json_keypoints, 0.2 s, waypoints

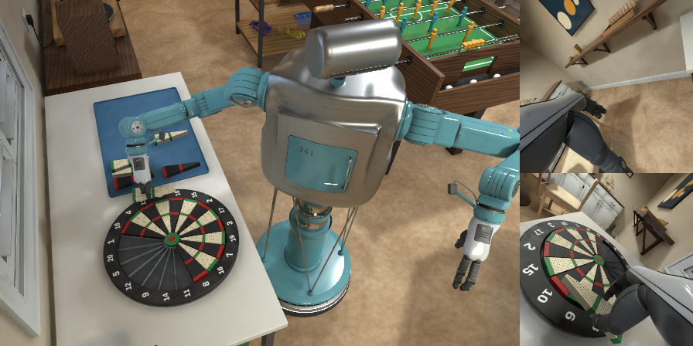R 266 -530 84, -1 0 -100, 88 47 -1, 16, tips 15 25 125, 16 68 125, 6 44 63. L 353 399 271, 0 0 -100, -100 0 0, 96, tips 15 12 123, 21 -106 124, 4 -106 125. Base. Camera 984 62 1149, -64 -18 -74, -31 95 3
{"right": {"points": [267.0, -530.5, 204.5, 250.0, -539.1, 84.6, 282.0, -521.9, 84.3], "thumb": [15.4, 25.1, 124.5], "index": [15.5, 68.5, 125.3], "middle": [6.2, 44.4, 63.2]}, "left": {"points": [352.8, 399.2, 391.2, 294.7, 399.3, 271.2, 410.7, 399.3, 271.1], "thumb": [15.1, 12.0, 123.1], "index": [21.2, -105.7, 124.2], "middle": [4.1, -106.2, 125.3]}, "base": [0.0, 0.0, 0.000]}

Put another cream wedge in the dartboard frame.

{"right": {"points": [335.2, -516.9, 204.3, 325.9, -521.4, 84.3, 345.2, -512.4, 84.3], "thumb": [15.5, 34.2, 122.9], "index": [16.4, 59.9, 123.6], "middle": [6.3, 44.4, 63.2]}, "left": {"points": [352.9, 399.2, 391.1, 294.8, 399.3, 271.1, 410.8, 399.2, 271.1]}}
